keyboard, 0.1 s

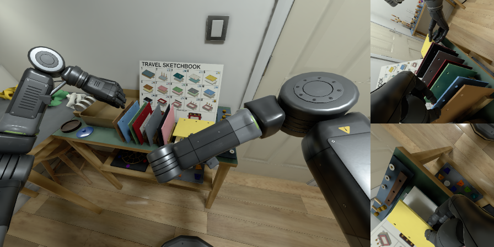R 23 376 320, 21 10 97, 14 98 -13, 0, tips 14 39 124, 20 53 126, 4 52 124, -13 49 122, -27 51 110. L -275 294 423, 8 91 42, -98 0 19, 1, tips 15 -35 125, 16 -59 126, 6 -43 74, -10 -40 66, -21 -39 60. Base. Head 4 33. Camera 1258, -1 68 73, 100 1 0

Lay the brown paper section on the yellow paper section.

-
